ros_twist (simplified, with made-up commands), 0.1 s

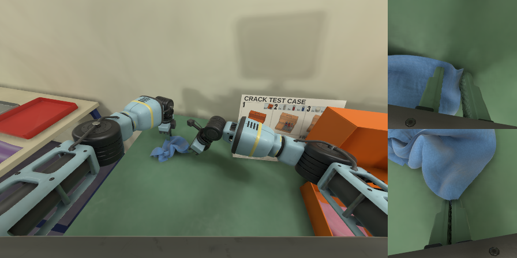R 530 17 43, 19 45 -87, 91 -41 -1, 2. L 642 141 13, -1 1 -100, 99 -15 -1, 24. Base. Head 0 44. Camera 147 0 550, 72 0 -70, 0 -100 0

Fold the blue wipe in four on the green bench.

right_twist: {linear: {x: 0.000, y: 0.000, z: 0.000}, angular: {x: 0.00, y: 0.00, z: 0.00}}
right_gripper: {position: 0.000}
left_twist: {linear: {x: -0.009, y: 0.002, z: 0.000}, angular: {x: 0.00, y: 0.00, z: 0.00}}
left_gripper: {position: 0.019}
cmd_vel: {linear: {x: 0.000, y: 0.000}, angular: {z: 0.00}}
head: {pan: 0.00, tilt: 0.00}
